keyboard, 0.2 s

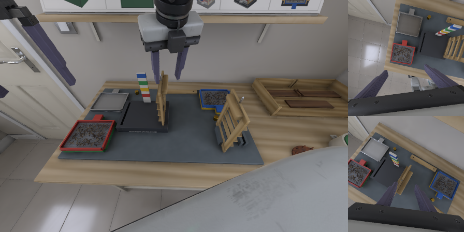R -22 207 347, -11 95 29, 93 -1 36, 60. L -321 158 231, 0 100 0, 94 0 33, 128. Base. Camera 451, 0 76 65, 100 0 0

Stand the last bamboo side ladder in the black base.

R> d14 r11 s10 k2 q15 l1
